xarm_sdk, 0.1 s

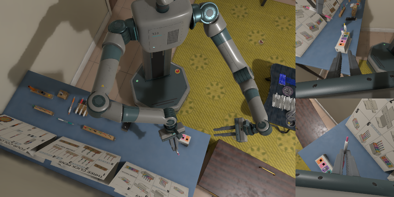R 699 -103 229, 47 5 -88, 14 -99 2, 9. L 666 160 177, -21 -79 -58, -97 26 0, 20. Base. Camera 847 -243 1552, -33 4 -94, 23 97 -4
right.set_servo_cartesian([698.8, -102.9, 229.2, 178.5, -28.4, 8.6])
right.set_gripper_position(61)
left.set_servo_cartesian([666.4, 160.5, 177.4, -179.9, -54.8, -105.3])
left.set_gripper_position(133)
base.move(0.0, 0.0, 0.0)

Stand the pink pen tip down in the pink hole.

right.set_servo_cartesian([673.6, -66.6, 231.9, 178.9, -43.9, -5.5])
right.set_gripper_position(0)
left.set_servo_cartesian([666.5, 160.7, 177.3, -179.9, -54.8, -105.3])
base.move(0.1, -0.1, 0.0)
